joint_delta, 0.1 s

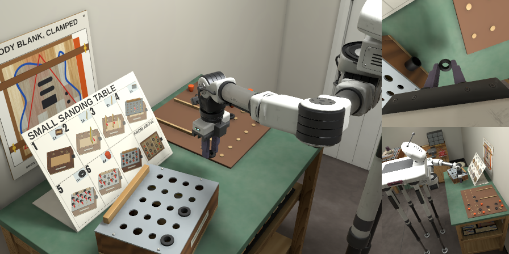R joints -97 104 96 124 82 77 -16, 566 232 955, 1 0 -100, -17 -99 -1, 29. Torso joints 686. Base. Camera 19 1117 1758, 47 -68 -57, -82 -57 0

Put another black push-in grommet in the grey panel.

R445506485469480516586471
